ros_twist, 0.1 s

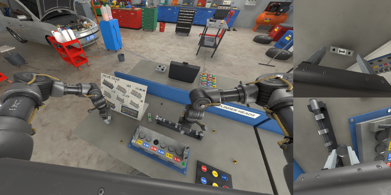R 421 -197 115, 0 0 -100, -95 30 0, 35. L 501 362 40, 0 0 -100, 95 30 0, 96. Base. Camera 128 7 737, 66 7 -75, 11 -99 0

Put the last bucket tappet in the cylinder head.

right_twist: {linear: {x: -0.119, y: 0.234, z: 0.030}, angular: {x: 0.00, y: 0.00, z: 0.00}}
right_gripper: {position: 0.030}
left_twist: {linear: {x: 0.000, y: 0.000, z: 0.000}, angular: {x: 0.00, y: 0.00, z: 0.00}}
left_gripper: {position: 0.096}
cmd_vel: {linear: {x: 0.000, y: 0.000}, angular: {z: 0.00}}
